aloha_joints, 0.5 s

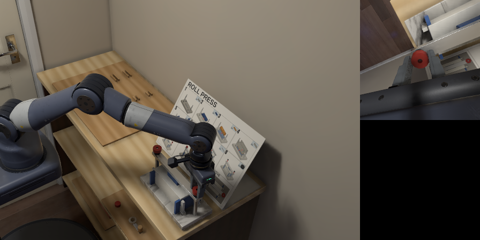R joints 55 64 32 0 83 135, 429 -531 151, 0 0 -100, 18 98 0, 31. Torso joints 563. Base. Camera -165 -1126 1122, 50 59 -63, 78 -62 4
[0.963, 1.122, 0.563, 0.002, 1.456, 2.361, 0.29, 0.563, 0.000, 0.000, 0.000]

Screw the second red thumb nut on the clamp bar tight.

[0.963, 1.125, 0.556, 0.008, 1.461, 1.312, 0.36, 0.563, 0.000, 0.000, 0.000]
